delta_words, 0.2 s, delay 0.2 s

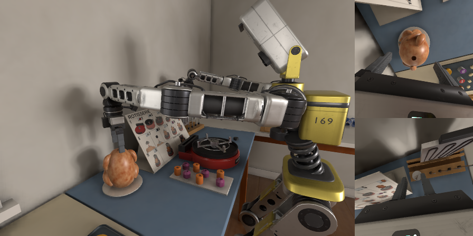R 27 183 1163, -32 92 24, 59 0 81, 36. L -241 252 616, 0 100 0, 52 0 -86, 110. Base. Camera 435, -1 24 97, 100 3 0

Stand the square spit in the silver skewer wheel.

R left 1 down 7 away 1 tipaway 0 L right 0 B500500500
